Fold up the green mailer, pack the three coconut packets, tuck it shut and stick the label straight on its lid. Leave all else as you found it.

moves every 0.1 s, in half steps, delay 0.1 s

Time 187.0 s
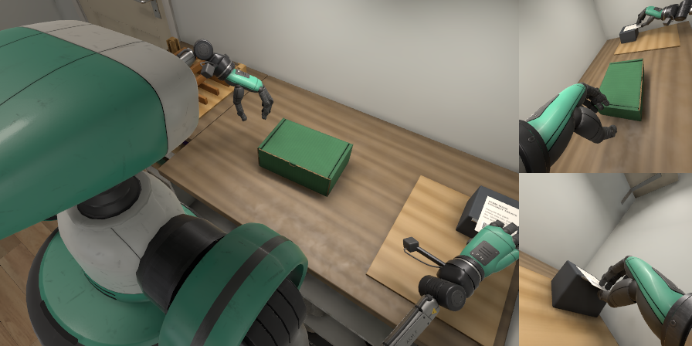C551 R622665336569557544548418531006t515536625i521557625m504557625r487553623l473553609e513663255 L488649430509596474400509497042t515482624i521424625m504425625r488425622l473423609e389632408

R500488500t501509497i499495498m500497499r501496498 L497500497
R500474500 L492500494500498500500
R502460502t500507498i500496499m500497499r501495498
R503450503t500507498i500495499r500498499
R501438504498500502500t500507497i500495498
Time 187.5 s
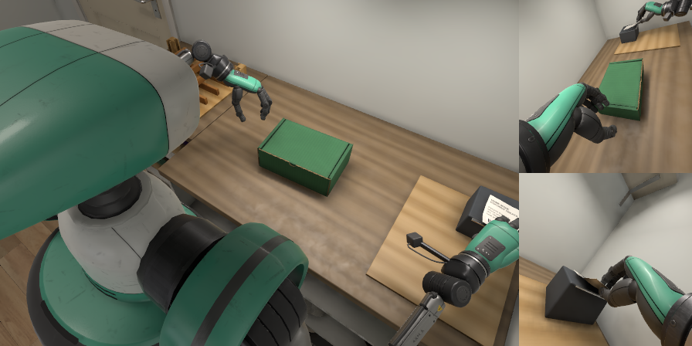C551 R623659337569558544549418531000t515542623i521554624m504554624r488549621l473553609e515661252 L487649429510596474400509496042t515482624i521424625m504425625r488425622l473423609e388632408

R497428505t501508497i499494498m501497499l500499500
R480430513498492502500t501509497
R459444526502480502500
R432464546505464497500
R412482563507452494500i500493497
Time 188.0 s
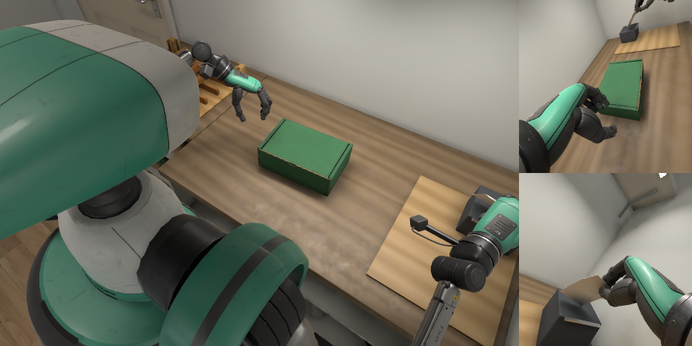C551 R617643341564558550546419535000t515542623i520553625m505554624r488549621l473552609e524652243 L487649429509596474400509496042t515482624i521424625m504425625r488425622l473423609e388632408

R403492571507448494500m500496498
R402494573509446494500
R402494573509446494500
R402494573509446494500
R404496573505446495500
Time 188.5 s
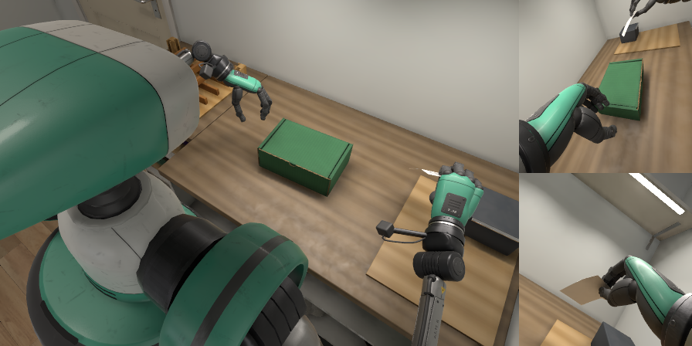C551 R590640361536551578522414546000t515542623i521553624m504554624r488549621l473552609e530643237 L487649429509596474400509496042t515482624i521424625m504425625r488425622l473423609e388632408

R406498572501446496500
R410500573496448499500e569454536
R412502573494450499500e571452550
R415502570491452498500e566452559
R419500567489452498500e558458569
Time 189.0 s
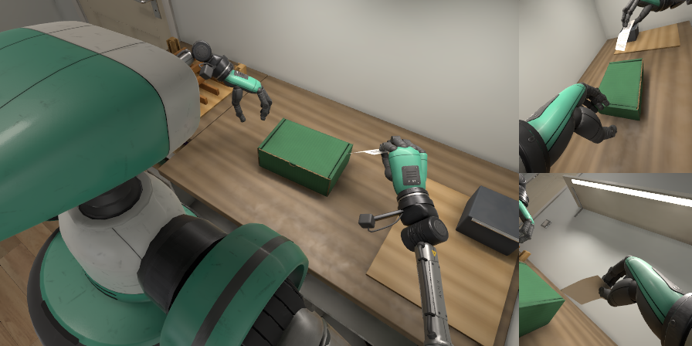C551 R564640381498551586497414551000t515542623i521553624m504554624r488549621l473552609e546633245 L487649429509596474400509496042t515482624i521424625m504425625r488425622l473423609e388633408

R419502567489452498500
R415502570489452498500
R412502575491450496500
R413500577491450496500t500508497i500494498m500496498
R423500568491458498500
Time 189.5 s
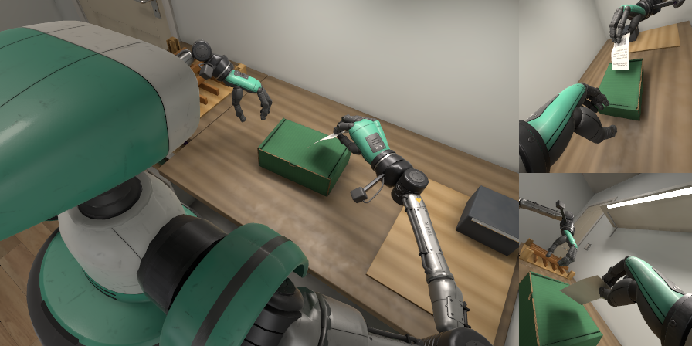C551 R539641400463558572472419551000t515542623i521553624m504554624r488549621l473552609e558627268 L487649429509596474400509496042t515482624i521424625m504425625r488425622l473423609e388633408

R438500553491468498500
R463500529496482499500
hold
R500498498500498500500
hold
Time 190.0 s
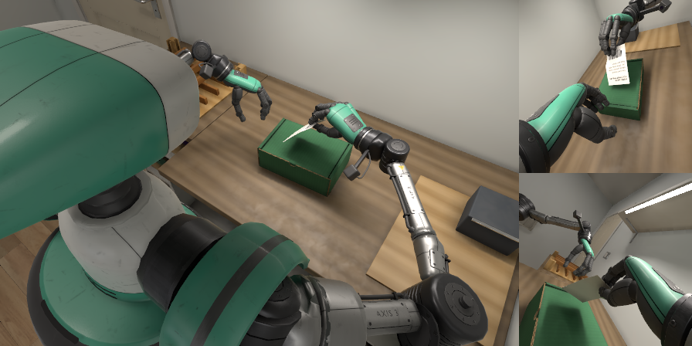C551 R528641408450562561461421548000t515542623i521553625m504554624r488549621l473552609e558626286 L487649429509596474400509496042t515482624i521424625m504425625r488425622l473423609e388633408

hold
hold
hold
R493504506511498495500 L505500497505504503500
R486508509521494491500m500495498 L510502492510510506500
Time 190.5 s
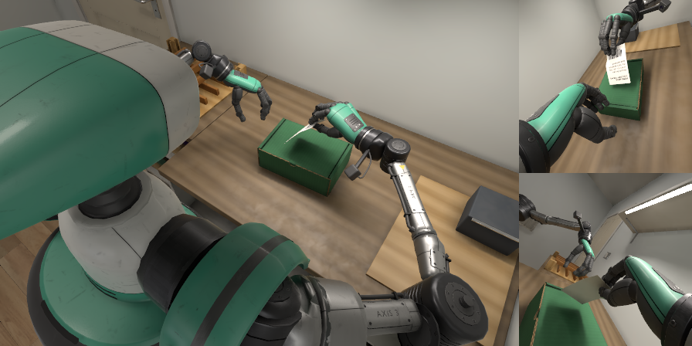C551 R528641408450561561461421547000t515542623i521553625m504554624r488549621l473552609e559626286 L487649429509596475400509496042t515482624i521424625m504425625r488425622l473423609e388633408

R482512512524492490500 L514502491512512508500
R486512509524492490500 L512504491512512510500
R493522504519494494500 L513504493512512508500
R502532498511498495500 L512504491512514508500
R512536491 L514502491512514508500
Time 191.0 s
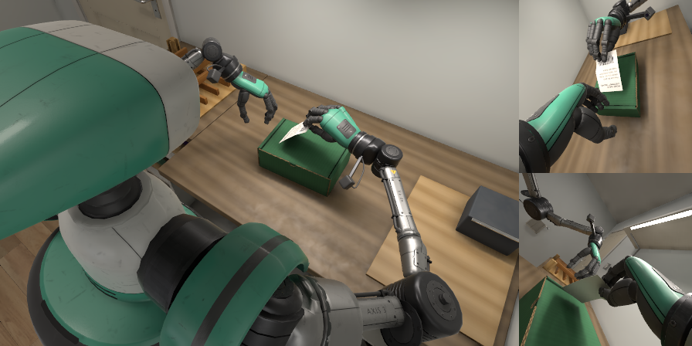C551 R525645411450552570452417528000t515542623i521553625m504553624r488549621l473552609e554633290 L490650427500599484400501508042t515482624i521424625m504425625r488425622l473423609e393631410

R521536485 L512502489512512508500
R523536485 L512504491512512508500
R522536487 L512504491512512508500
R518534490500498500500 L512504491512512508500
R512534491 L512504491512512508500
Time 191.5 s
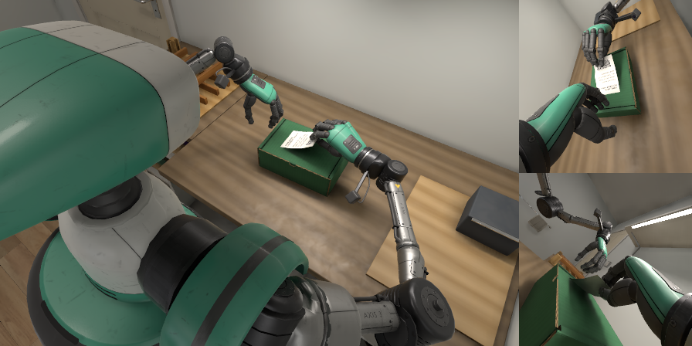C551 R530655408451552570452417528000t515542623i521553625m504553624r488549621l473552609e553636289 L494652425491600496402492519042t515482624i521424625m504425625r488425622l473423609e399630411

R509528494 L510504492510510506500
R505520495t500507498m500495497l500499500 L509502494507508505500
R502510498
hold
hold
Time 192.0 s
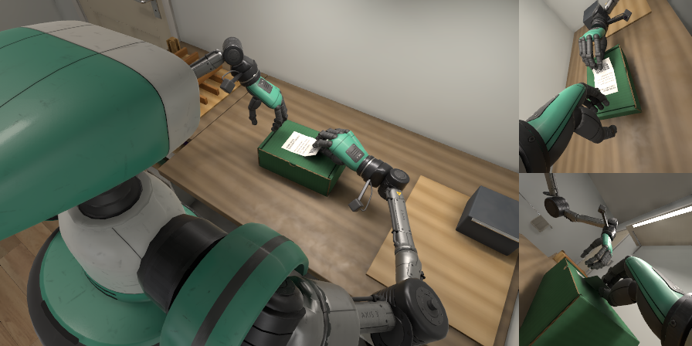C551 R532660406450551570452417527000t515541624i521553625m504552624r488550621l473552609e551638289 L496652424487599503404486525042t515482624i521424625m504425625r488425622l473423609e404629412

hold
L500498498
Rt499509497 L516502490
L542510478
L561516472
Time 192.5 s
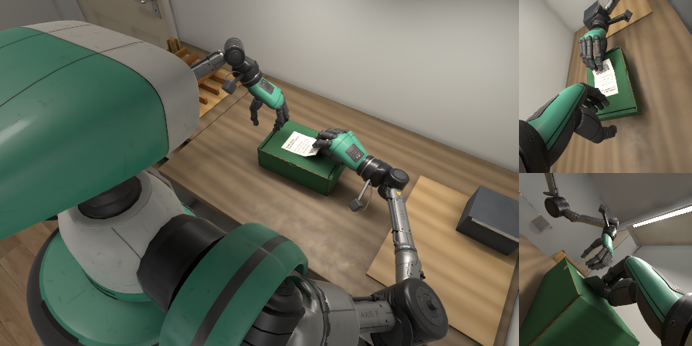C551 R532660406450552570452417527000t515541624i521553625m503552624r488550621l473551609e551638289 L498653423487599503404487525042t515482624i521424625m504425625r488425622l473423609e404629412

L561518472
L546520477
L526526486
L509528494
L502526498
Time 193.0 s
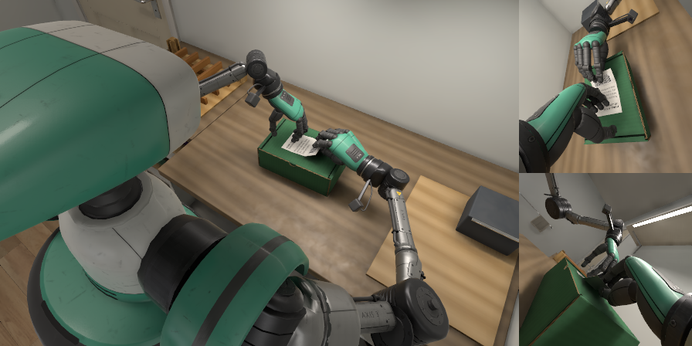C551 R532660406450552570452417527000t515542624i521553625m503552624r488550621l473551609e551638289 L510659418486599503404486525042t515482624i521424625m504425625r488425622l473423609e415631410

Rt500504499i500497499m501497499 L500520498
Rt501500500i500501500m500499500 L498518500
Rt500499500m500501500r500501500l500501500 L498518500i500498501
R502498502t500499500i500502500m500502500r500502500l500502500 L496518501501502504500m500498501
Rt500498500i500503500m500503500r500503500l500503500 Lm500497502
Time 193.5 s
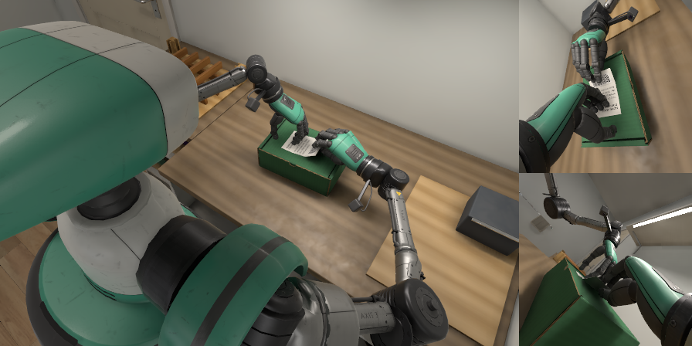C551 R532660406450552570452417527000t515540624i521554625m504553624r488550621l473552609e551638289 L511661417489599503404488525039t515482624i521428624m504427624r488425622l473423609e415632409

R500496502t500497500i500503500m500503500r500504500l500504500 Li500496502
R500496502t500489500i500509500m500509500r500509500l499511500 Li500495502m500496502
R500496502t500482500i500514501m500514501r500514501l498516500
R502496502t500477499i500515501m500516501r500518501l500514500 Li500494501m500495502
R504494501t500480499r500514501l500511500
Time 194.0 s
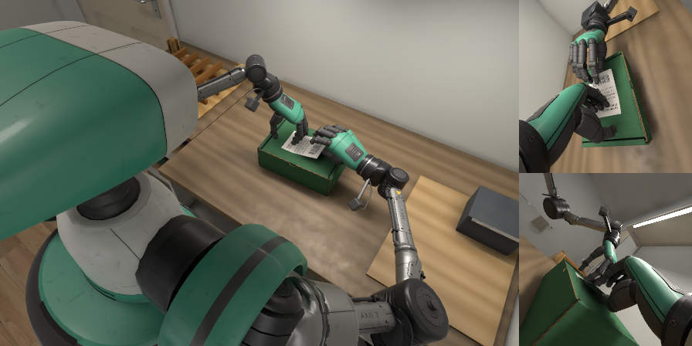C551 R531659406450551570452417527023t515528624i521566625m504566625r488563621l472567609e551638289 L510660417489599503404489526040t515482624i521427626m504426625r488425622l473423609e415632409

R508496498t500482499i500505500l501508500 Li500494500
R510500498t500484500r500503500
R512500497t499485500
R512500497t499486501
R515500495 Li500495501
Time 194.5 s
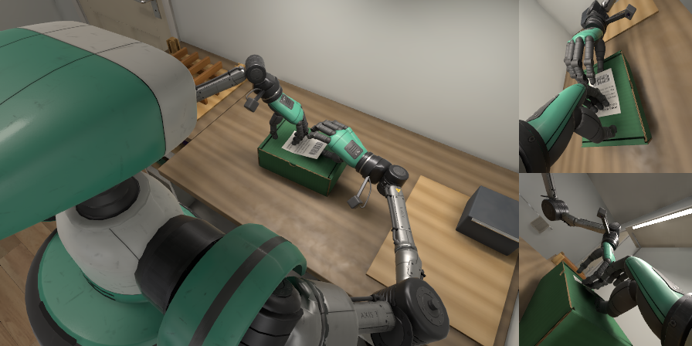C551 R530657407450551570452417526040t516519623i521574626m504574625r487574622l473577609e552638290 L510660417489599504404489526041t515482624i521425625m504425625r488425622l473423609e415632409

R523502491t498488501
R529502485
R537502482t497490500
R536500480t498492501
R540496479t499494501
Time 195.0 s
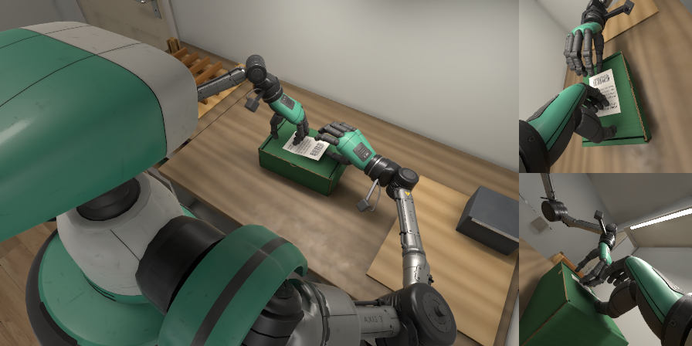C551 R536656403450551570452417527045t514514624i521574626m504574625r487574622l473577609e553636287 L511660417489599504404489526042t515482624i521425626m504424625r488425622l473423609e415632409

R544492476t500496501
R544488476t501499500
R533488482t501504500
R517494492t501508500 Lm501498501
Rt501508500
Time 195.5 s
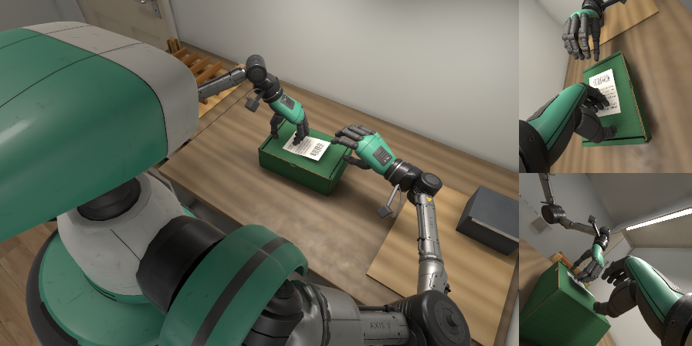C551 R545653397451551570452417527046t514513625i521574626m504574625r487574622l473577609e555634283 L511660417489599504404489526042t515482624i521425626m504424625r488425622l473423609e415632409

hold
Lm500498501
Li499497500
R503502503
R503504505
hold
Lm500499502
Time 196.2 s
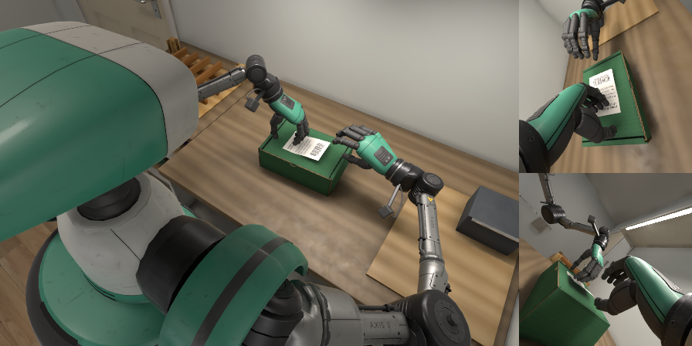C551 R546654397451552570452417527040t515519625i521574626m504574625r487574622l473577609e555634284 L511660417489599504404489526042t515482624i521424625m504424625r488425622l473423609e415632409

Li499498501
hold
R504498501t500498500i500502500m500503500r500503500l500502500 L495516503
R519482492t500492500i500508500m500508500r500508500l500507500 L497504503499498506500
R533466482t500487500i500513500m500513500r500513500l500513499 L500490500
R539460475t500484500i500516500m500516500r500516500l500512499 L514482491i500499500
R537462475t500483499i500517499m500517500r500516500l500512497 L531480481i501502500m500501500
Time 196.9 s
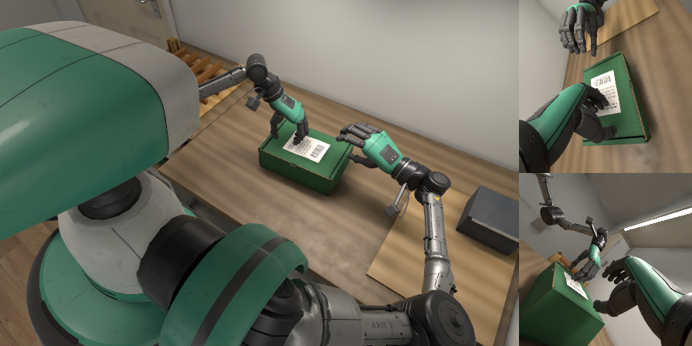C551 R549650396450552570452417527055t515512625i521582626m504582625r487582622l473585609e556632282 L510660417488599503404487525044t515482624i520423626m504423627r488425622l473423609e415632409

R527472482t500483499i499514500m500517500r500517500l500512495 L536490476m500501499
R514486491t500486498i499510499m500513500r500510500l499512494 L534502478i501502499
R505494497i500507499r500508499 L521516485m500501499e514500497
R500498500 L507526494
L500524500
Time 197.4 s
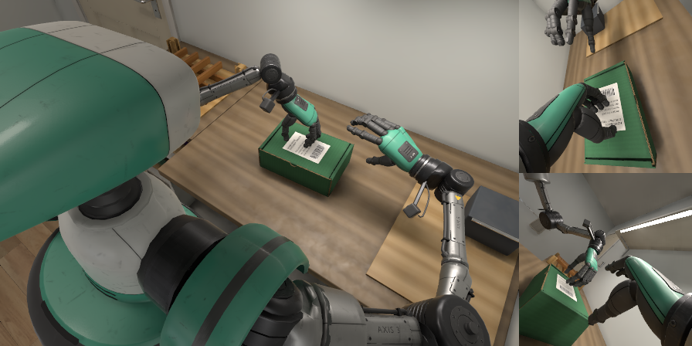C551 R555644392450552570452417527096t515489623i521601626m503605625r487604622l472603603e558629280 L518659412486599503404486525042t515482624i521425625m504424626r488425622l473423609e423630408

Rr500501500 L498516500
L496510501
L496502501m500498501
L502490498i500499501m500498501
L509478494i499499501m500498501
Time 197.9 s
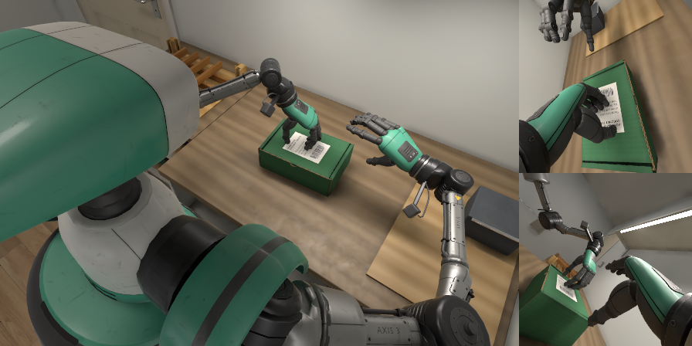C551 R555644392450552570452417527096t515488623i521604625m503606625r487607621l472603603e558629280 L519660412487599503404487525041t515482624i521426625m504426625r488425622l473423609e422631408

L525478482
L537488473m500500499
L534506478m500501500
L522516487i501500500
L509522494
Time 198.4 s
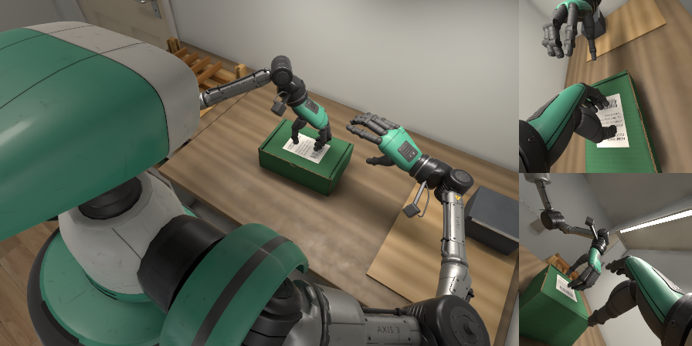C551 R555644392450552570452417527096t515488623i521604625m503606625r487607621l472603603e558629280 L525658408486599503404486525042t515482624i520424626m504425625r488425622l473423609e429629407

L502524498
L500516500
L498512500t500502500i500497500m500496500r500497500l500498500
L496496501t500508500i500490500m500489500r500492500l500492500
L493480504t500513500i500482500m500482500r500487500l500490500
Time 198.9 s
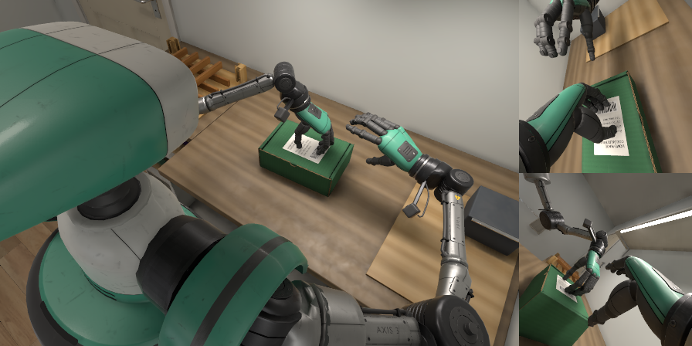C551 R555644392450552570452417527096t515488623i521604625m503606625r487607621l472603603e558629280 L527660407488599503404487525041t515482624i521426625m504426625r488424622l473422609e430630406

L484464510498496500500t500516500i500478499m500478499r500484500l500489499
L469460517495492497500t500517500i500483500m500483500r500484500l500489497
L444468533488488492500t500517499i500487499m500486500r500484500l500487495
L420482547483484487500t500512498i500493498m500491500r500490500
L408488555480480486500i500497499r500493499l499493496
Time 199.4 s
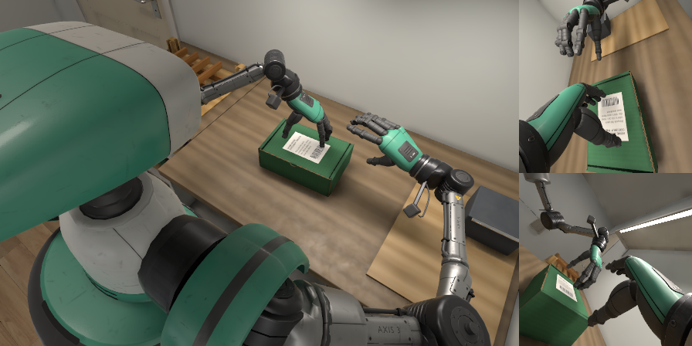C551 R555644392450551570452417527096t515488623i521604625m503606625r487607621l472603603e558629280 L520653410490599499403490521093t515506625i521397625m504398625r488401622l473405607e423630408

L406490556479478488500l499494497
L406490556479478488500
L409490553479480488500r500499500e403500495
L422492546483484489500
L440494536488488492500
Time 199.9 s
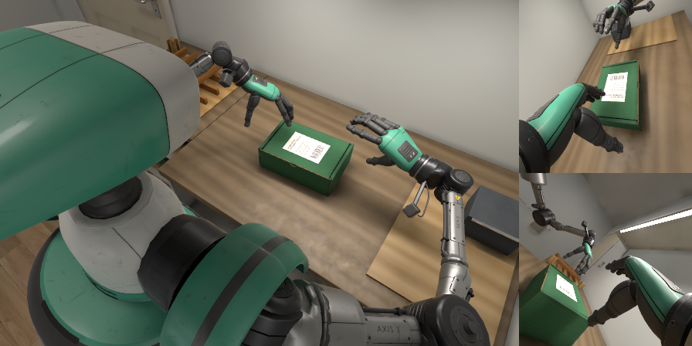C551 R555644392450552570452417527096t515488623i521604625m503606625r487607621l472603603e558629280 L496650424505598480400505502096t515512623i521394624m504393625r488394621l472396602e396634409

L467498520493492497500
hold
hold
hold
hold
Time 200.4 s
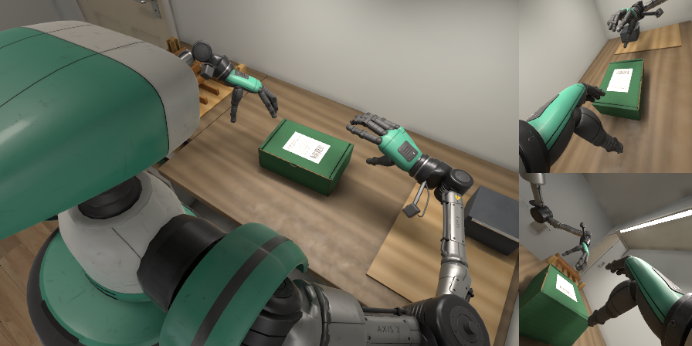C551 R555644392450552570452417527096t515488623i521604625m503606625r487607621l472603603e558629280 L488649429510596475400509495096t515512623i521394624m504393625r488393621l472395602e388633408

hold
R498498498
R497496497
hold
hold
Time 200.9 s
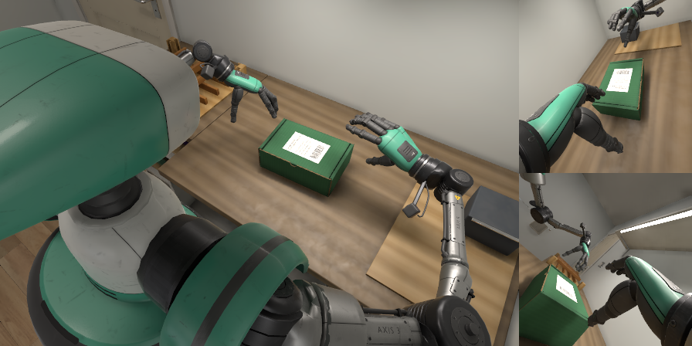C551 R555644391450552570452417527096t515488623i521604625m503606625r487607621l472603603e558628280 L488649429509596475400508495096t515512623i521394624m504393625r488393621l472395602e388633408

R500500500
hold
hold
hold
hold
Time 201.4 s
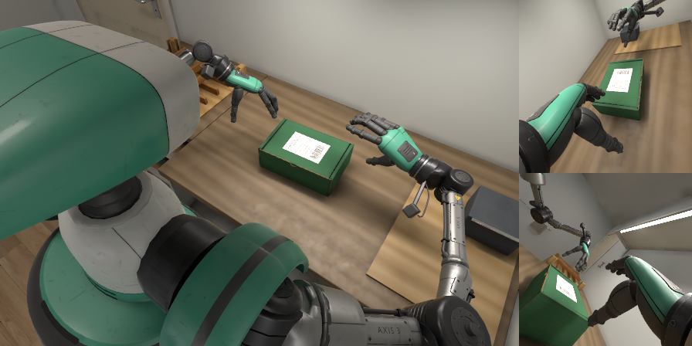C551 R555644391450552570452417527096t515488623i521604625m503606625r487607621l472603603e558628279 L488649429509596475400508496096t515512623i521394624m504393625r488393621l472395602e388633408

hold
hold
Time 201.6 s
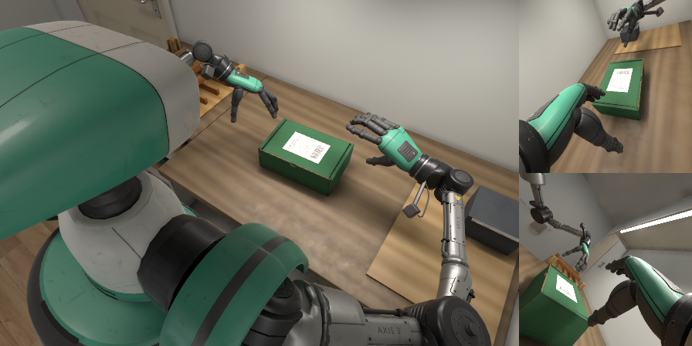C551 R555644391450552570452417527096t515488623i521604625m503606625r487607621l472603603e558628279 L488649429509596475400508496096t515512623i521394624m504393625r488393621l472395602e388633408

hold
hold
hold
hold
hold
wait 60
done
